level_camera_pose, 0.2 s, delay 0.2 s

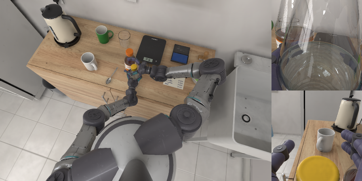R -40 607 369, -96 0 27, 27 -15 95, 51, tips 0 -30 96, 8 31 97, -8 32 97. L -6 694 384, 14 0 99, 99 0 -14, 35, tips 0 27 95, 8 -19 96, -8 -19 96. Camera 821, 0 93 36, 100 0 0
R490652342404500527527485595051t500500500i500500500m500500500 L499673346514500599599500486035t500500500i500500500m500500500

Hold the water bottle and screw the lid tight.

R487652343404500527527484595042t500502500i500492500m500492500 L498674346514500599599500486020t500467488i500532483m500532483
